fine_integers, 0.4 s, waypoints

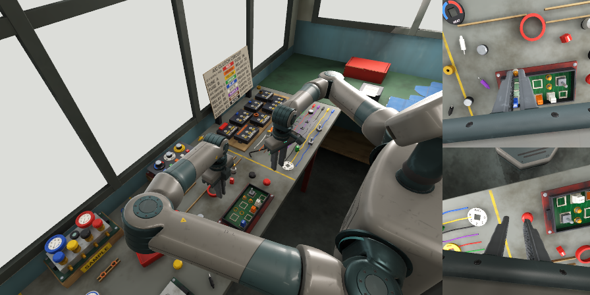R 438 -200 114, 0 1 -100, 37 93 1, 30. L 554 54 119, 1 0 -100, 0 -100 0, 10. Camera 166 484 907, 47 -56 -69, -80 -59 -7
43837,-20013,11354,5850,30856,123,2971,55399,5399,11882,31384,-34,157,997

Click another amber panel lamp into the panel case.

43899,-33821,11290,10029,29765,-26,2971,46659,3213,7237,31381,-33,-9,0
